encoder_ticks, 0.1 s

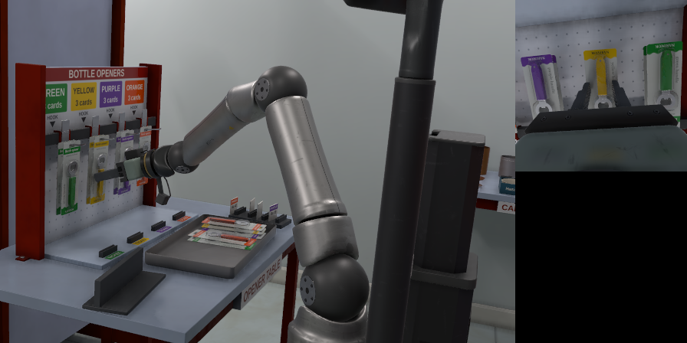R joints 43 30 12 97 109 31 50, 692 -302 944, 95 0 -32, 0 100 0, 40. Torso joints 340. Base. Camera -153 1003 1279, 32 -93 -19, -94 -34 7
2538,2394,2180,3147,3291,2399,2617,40,340,0,0,2048

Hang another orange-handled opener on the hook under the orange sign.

2545,2381,2177,3168,3298,2409,2607,40,340,0,0,2048
